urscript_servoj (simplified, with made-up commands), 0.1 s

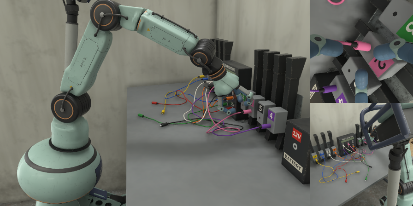R joints 19 14 94 30 29 -42, 599 -149 120, 59 1 -81, 81 5 59, 39, tips 0 -33 133, 21 13 132, -22 13 132. Torso joints 140. Base. Camera 202 -946 447, 9 94 -33, 99 -12 -6
servoj([0.3292, 0.2395, 1.6490, 0.5236, 0.5122, -0.7407])
rq_move(184)
set_thumb([0.000, -0.033, 0.133])
set_index([0.021, 0.013, 0.132])
set_middle([-0.022, 0.013, 0.132])
set_torso([0.140])
set_base([0.000, 0.000, 0.0000])

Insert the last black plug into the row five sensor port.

servoj([0.3339, 0.2227, 1.6359, 0.5025, 0.5399, -0.7187])
rq_move(195)
set_thumb([0.000, -0.025, 0.133])
set_index([0.020, 0.012, 0.133])
set_middle([-0.021, 0.013, 0.132])
